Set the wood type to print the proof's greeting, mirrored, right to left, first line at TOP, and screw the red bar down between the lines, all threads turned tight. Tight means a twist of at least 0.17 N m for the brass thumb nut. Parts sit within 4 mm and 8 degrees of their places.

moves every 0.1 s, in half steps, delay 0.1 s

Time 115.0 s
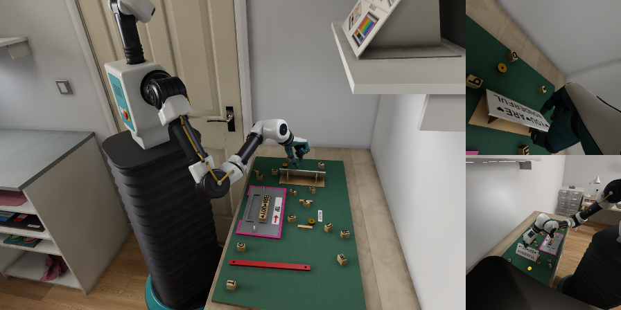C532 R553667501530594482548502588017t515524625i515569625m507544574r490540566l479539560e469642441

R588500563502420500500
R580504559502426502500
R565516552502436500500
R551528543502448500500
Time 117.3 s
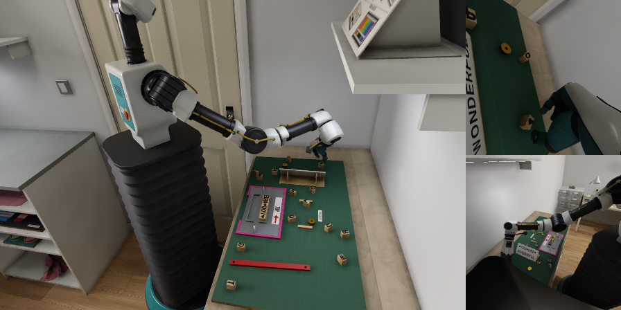C532 R581680523531594514459500591017t515524625i515569625m507544574r490540566l479539560e502625480

R498522502
R500526502500498500500
R498528502
R498524500
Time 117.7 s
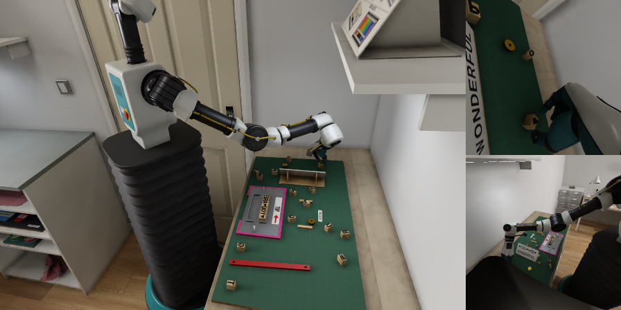C532 R582684523531594514458500591017t515524625i515569625m507544574r490540566l479539560e503623482

R496514500
R496502500
hold
hold
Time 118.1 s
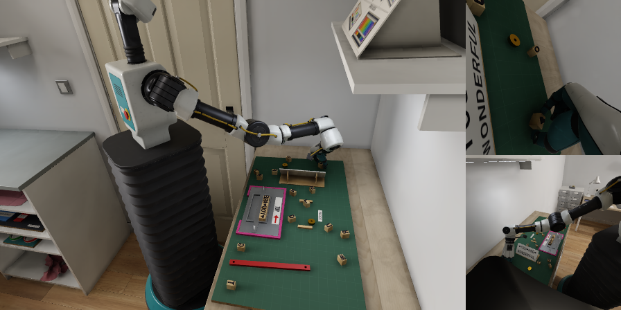C532 R582688524531594515458500591017t515524625i515569625m507544574r490540566l479539560e505620485

hold
Rt500506500i500495500
R496496500
Rt500506500i500495500
Rt500503499i500497499
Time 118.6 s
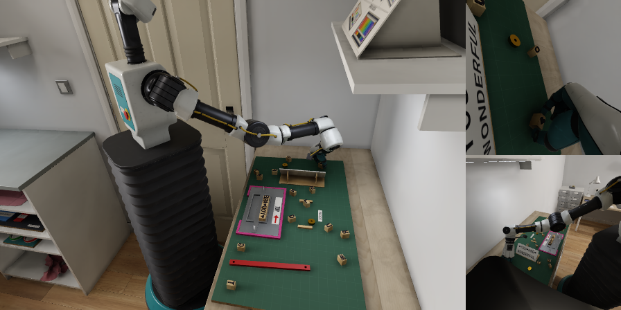C532 R582688524531594514458500591012t515528625i515566626m507544574r490540566l479539560e505621484

Rt500506498i501493498m500500499r500500499l500500498
Rt500511497i501489497m500500497r500500497
Rl501500497
Rt501511497m500500497r500500497
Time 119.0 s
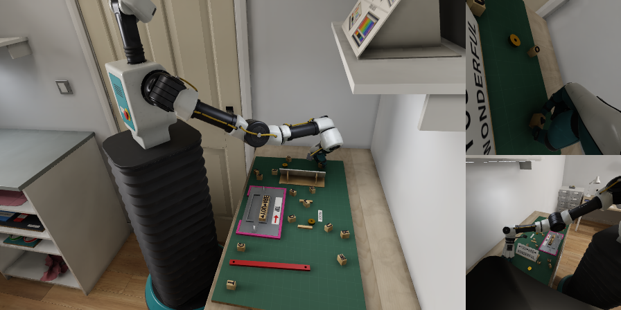C532 R582688524531594514458500591009t515529624i515564625m507544573r490540565l478539558e505621484

Ri502490497m500500497r500500497l501501497
Rt501511497m500500497r500500497
Ri502489497m500500497r500500497l500500498
Rm500500497r500500497l500500498
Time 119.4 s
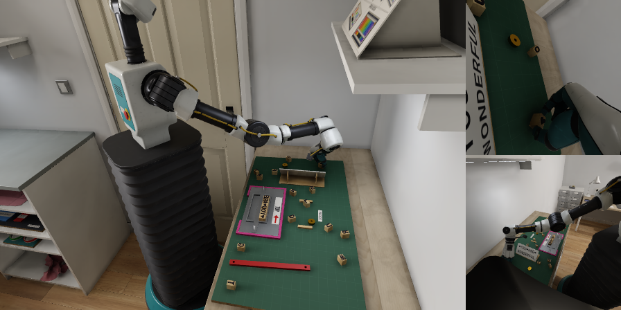C532 R582688524531594515458500591009t515530624i516564625m507544569r490540561l479540555e505621484

R496488500
R496478500m500500497r500501498l500501498
R494464498
R494454498
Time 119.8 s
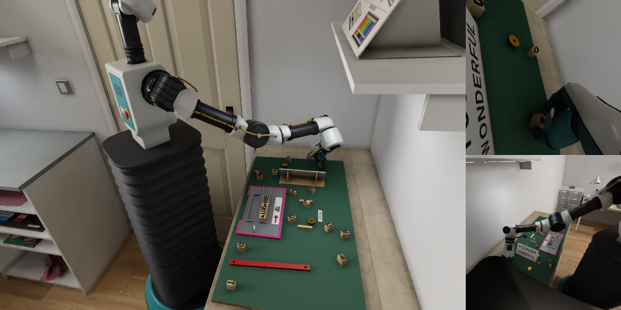C532 R582687524531594514458500591009t515530624i516564625m507544566r490540558l479540553e504621484

R488448493500508500500m500501498r499501499l500501499
R479448489500518500500
R469450482500526500500
R460450476500534500500r500501499l500500499
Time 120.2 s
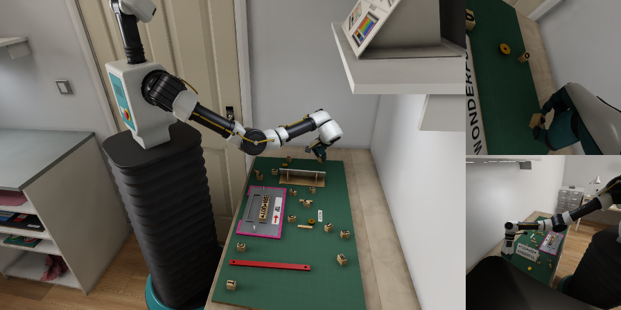C532 R581678522531594513463500593009t515530624i516564625m507545563r490542557l478542552e500627477

R452448473500540500500
R446450469500546500500
R438460462500556500500
R423476455502568500500
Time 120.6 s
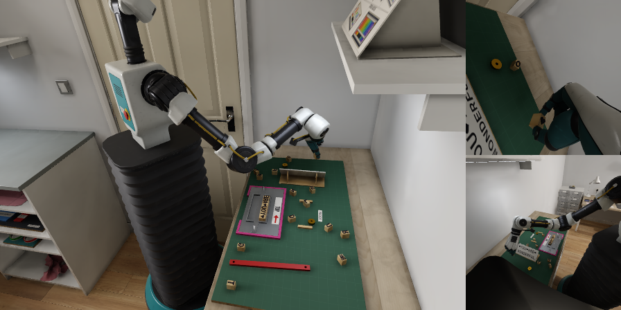C532 R573669516534594504487501599009t515530624i516564625m507545563r490542556l478542551e490636462

R413486447502580500500
R404490442502588500500
R402492438500592498500
R400496436500596498500
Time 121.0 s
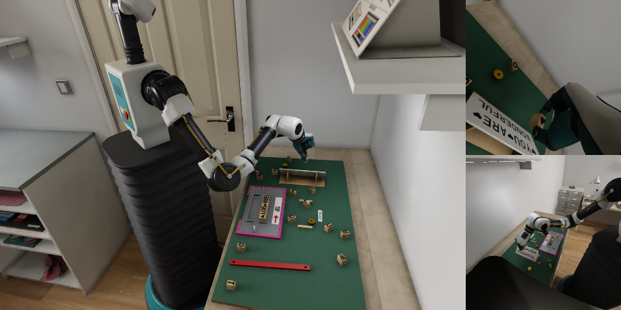C532 R557666506531594487536500593009t515530624i516564625m507545563r490542556l478542551e473642444

R400496432500600500500
R400498430500600500500
R402500430498600500500
R404504432498598502500
